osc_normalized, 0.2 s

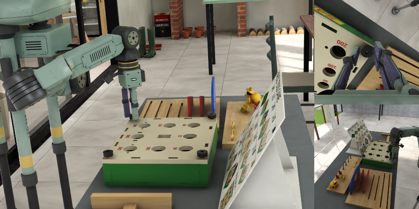R 471 -87 103, 0 0 -100, -52 86 0, 34. Base. Camera 876 -1640 611, -20 94 -29, 98 18 -7

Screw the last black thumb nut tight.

[-0.002, 0.000, 0.002, 0.001, 0.000, 0.004, 0.99, 0.000, 0.000, 0.000]
